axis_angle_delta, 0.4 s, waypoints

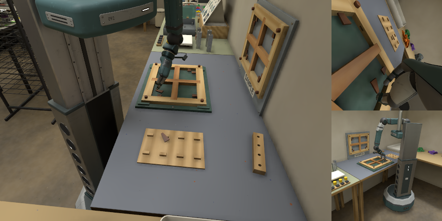R 49 307 846, -33 -17 -93, 46 -89 -1, 13, tips 15 27 124, 15 66 125, 7 43 75. Base. Camera 572 -390 1366, -45 65 -62, 82 57 1

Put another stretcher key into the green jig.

position: 0.0 0.0 1.6; rotation: -0.98 0.09 0.15 0.1; gripper: 1.3; thumb: 0.0 0.0 0.0; index: 0.0 0.0 0.0; middle: 0.0 0.0 0.0
base: 0.0 0.0 0.0
